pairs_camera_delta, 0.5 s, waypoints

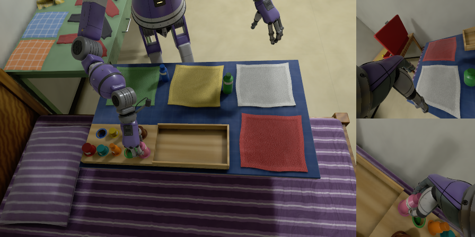R -153 115 1012, 14 51 85, 0 86 -51, 33, tips 15 21 124, 24 69 126, 6 68 125, -10 43 55. L 348 -347 1029, 13 51 85, -57 -67 48, 96, tips 15 12 123, 21 -106 124, 4 -106 125, -13 -107 122. Base. Camera 992, -13 -50 -85

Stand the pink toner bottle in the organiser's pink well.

R: position x=+0 y=+0 z=+1 grip=+11 thumb thumb_x=+0 thumb_y=-7 thumb_z=+0 index index_x=+0 index_y=+8 index_z=+0 middle middle_x=+0 middle_y=+8 middle_z=+0 ring ring_x=+0 ring_y=-1 ring_z=+2 | base forward=+0 left=+0 turn_left=+0.0
